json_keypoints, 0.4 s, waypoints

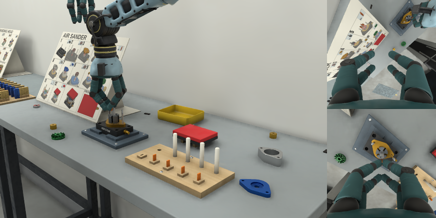R 308 -16 987, 2 -1 -100, 59 -81 1, 0, tips 19 -5 131, 19 8 131, -19 6 130, -19 -5 130. L 372 191 1212, 0 0 -100, -76 -65 0, 28, tips 18 22 131, 19 -22 131, -19 -22 131, -19 22 131. Base. Camera -238 -785 1258, 67 68 -29, 71 -70 -1
{"right": {"points": [306.5, -14.7, 1107.2, 302.4, -7.5, 987.1, 314.2, -23.6, 987.4], "thumb": [18.8, -5.3, 130.8], "index": [18.6, 8.3, 131.2], "middle": [-18.6, 5.6, 129.6], "ring": [-18.6, -5.5, 129.6]}, "left": {"points": [371.7, 191.3, 1331.8, 353.6, 175.7, 1211.7, 390.5, 206.8, 1211.8], "thumb": [18.5, 22.3, 130.9], "index": [18.6, -22.2, 131.4], "middle": [-18.6, -22.5, 131.2], "ring": [-18.6, 22.4, 131.2]}, "base": [0.0, 0.0, 0.000]}

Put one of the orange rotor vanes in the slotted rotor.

{"right": {"points": [305.3, -15.1, 1095.0, 301.2, -7.9, 974.9, 313.1, -24.0, 975.2], "thumb": [18.8, 5.9, 125.3], "index": [18.6, -9.9, 122.4], "middle": [-18.6, -7.3, 122.5], "ring": [-18.6, 7.4, 122.5]}, "left": {"points": [371.6, 191.3, 1331.8, 353.5, 175.5, 1211.7, 390.5, 206.7, 1211.8], "thumb": [18.5, 21.7, 130.4], "index": [18.6, -21.8, 130.8], "middle": [-18.6, -22.6, 131.0], "ring": [-18.6, 22.6, 131.0]}, "base": [-0.1, 0.0, 0.000]}
